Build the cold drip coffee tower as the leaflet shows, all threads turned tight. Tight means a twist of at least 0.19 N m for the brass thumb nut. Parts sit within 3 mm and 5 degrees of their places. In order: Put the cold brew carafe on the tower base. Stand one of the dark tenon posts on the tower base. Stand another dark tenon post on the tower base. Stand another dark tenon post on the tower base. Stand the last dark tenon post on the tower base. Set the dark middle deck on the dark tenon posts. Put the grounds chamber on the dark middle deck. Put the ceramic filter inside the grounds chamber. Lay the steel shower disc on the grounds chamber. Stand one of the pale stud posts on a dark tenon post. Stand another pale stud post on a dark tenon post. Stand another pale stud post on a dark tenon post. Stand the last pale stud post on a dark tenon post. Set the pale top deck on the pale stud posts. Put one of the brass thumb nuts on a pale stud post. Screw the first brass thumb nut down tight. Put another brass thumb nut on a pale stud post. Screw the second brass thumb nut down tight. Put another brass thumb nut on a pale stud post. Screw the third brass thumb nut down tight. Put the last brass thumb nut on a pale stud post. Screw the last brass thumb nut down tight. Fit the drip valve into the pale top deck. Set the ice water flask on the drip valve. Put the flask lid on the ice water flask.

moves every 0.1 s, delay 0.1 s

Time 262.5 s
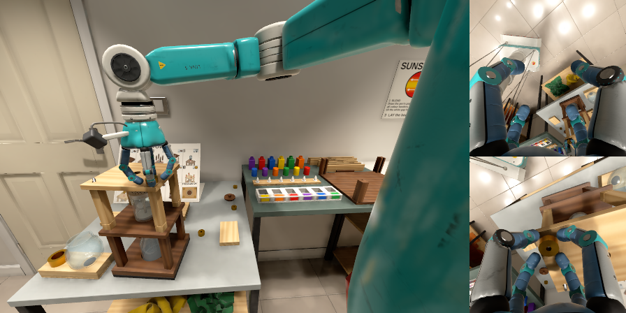C520 R454541328500600499449501586033t500477623i524500624m500524623r477500623e523476345 L404489200500600500402500482077t500545623i545500623m500454623r454500623e394456132 E450520

R500498500501441500500
R500499499500441500500
R501499499500445500500
R501499499500465500500
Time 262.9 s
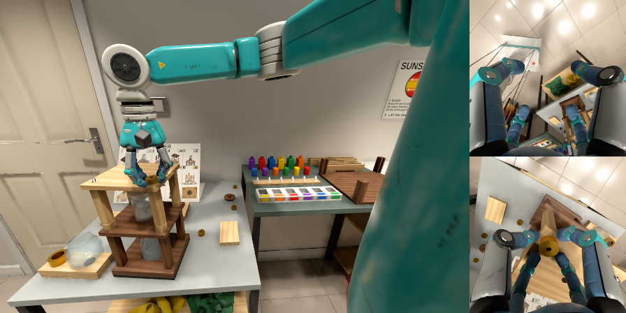C520 R454541328501600500401501516033t500477623i524500624m500524623r477500623e523476345 L404488200500600500402500482077t500545623i545500623m500454623r454500623e394456132 E450520

R501498500500487500500
hold
R500499500500500500500
hold
R501499499
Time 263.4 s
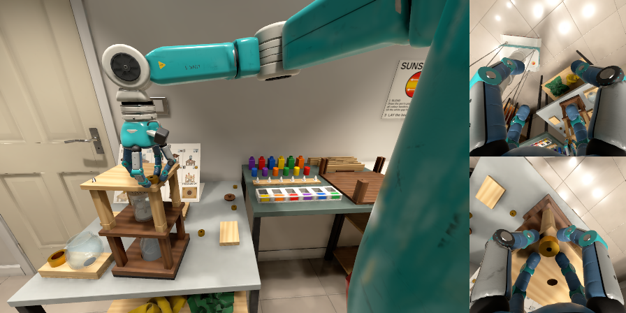C520 R454541328501600499400501495033t500477623i524500624m500524623r477500623e523476345 L404488200500600500402500482077t500545623i545500623m500454623r454500623e394456132 E450520

Rt500503500i495500499m500496500r503500500
Rt500504500i494500499m500495500r504500500
Rm500495500
Rt500504500i495500500m500495500r504500500
Rt500504500i496500500m500495500r504500500
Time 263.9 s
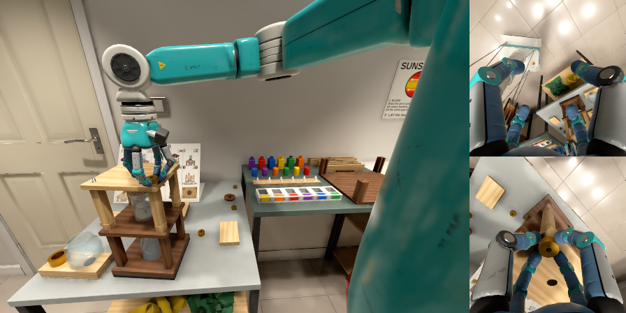C520 R454541328501600499400501495027t500480623i520500623m500520623r480500623e523476345 L404488200500600500402500482077t500545623i545500623m500454623r454500623e394456132 E450520

Rt500504500i495500500m500500499r504500500
Rt500499500i499500499m500498499r500500501
Rt500512494i481500490m500480489r518500491
Rt500523484i466500474m500464474r533500475
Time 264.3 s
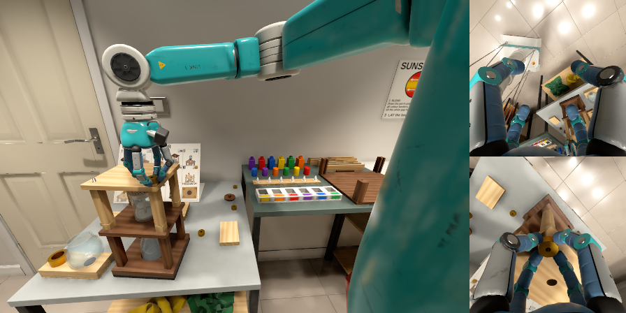C520 R454541328501600499400501495023t500482623i518500623m500519623r482500624e523476345 L404488200500600500402500482077t500545623i545500623m500454623r454500623e394456132 E450520

Rt500531476i459500461m500457461r541500461
R500498499500504500500i460500463r540500463
R500498499500524500500t500529478m500459463r539500464
R501498499500546500500
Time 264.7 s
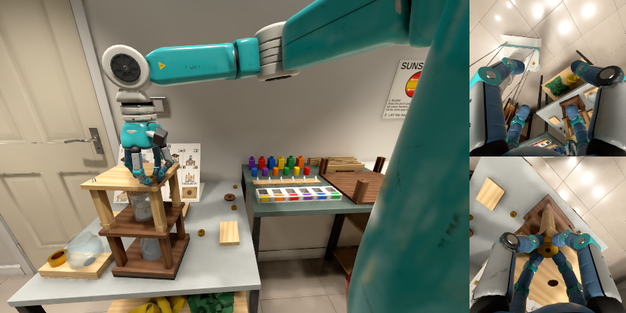C520 R454541328501600499400501502018t500485621i516500622m500516622r484500622e523476345 L404488200500600500402500482077t500545623i545500623m500454623r454500623e394456132 E450520

R501498500500556500500
R501498500500558500500e500498500
R501498499500559500500
R501498499500559500500
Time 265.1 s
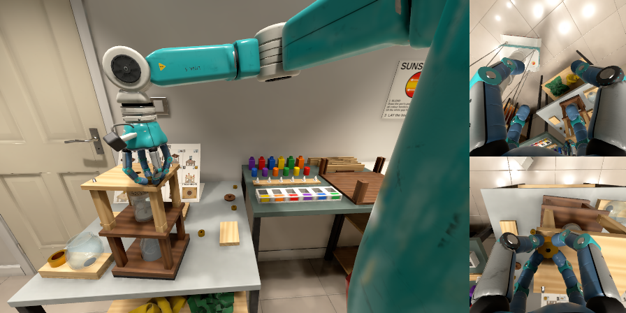C520 R454542328501600500433501575018t500485621i516500622m500516622r484500622e523477345 L404489200500600500402500482077t500545623i545500623m500454623r454500623e394456132 E450520

R501498499500559500500
R501498499500559500500
R501498499500558500500
R501498499500559500500
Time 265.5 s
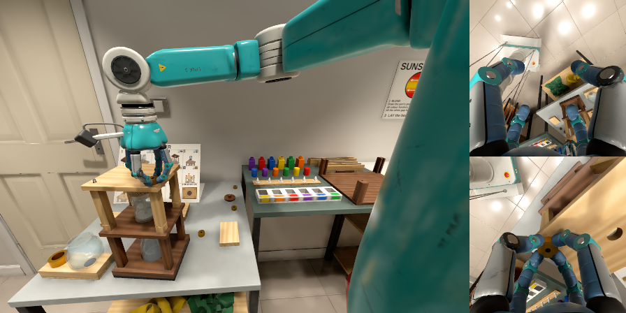C520 R454542328501600500514500599018t500485621i516500622m500516622r484500622e523477345 L404489200500600500402500482077t500545623i545500623m500454623r454500623e394456132 E450520

R501498500500559500500e499497500
R501498500500559500500
R501498499500559500500
R501498499500559500500
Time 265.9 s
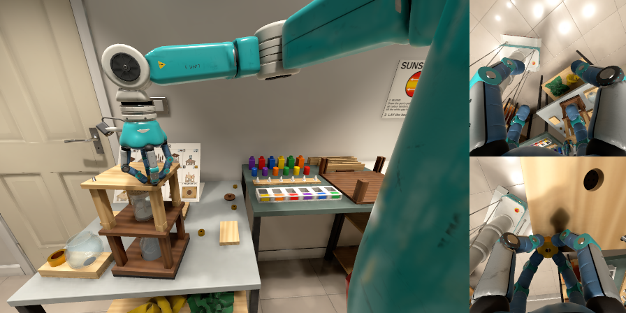C520 R454541328501600500585499553018t500485621i516500622m500516622r484500622e523476345 L404488200500600500402500482077t500545623i545500623m500454623r454500623e394456132 E450520

R501498499500559500500
R500498499500559500500
R500498499500559500500
R501498500500559500500
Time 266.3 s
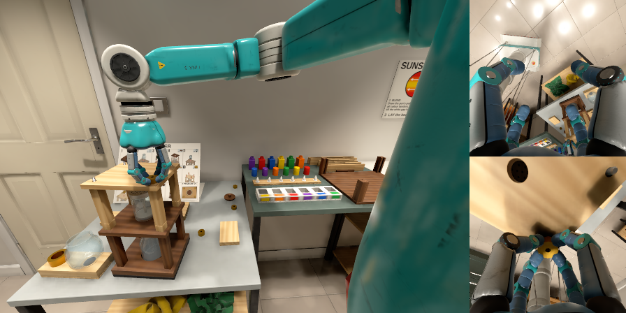C520 R454541328501600500595499469018t500485621i516500622m500516622r484500622e523476345 L404488200500600500402500482077t500545623i545500623m500454623r454500623e394455132 E450520

R501498500500558500500
R501498499500559500500
R501498499500559500500
R501498499500559500500
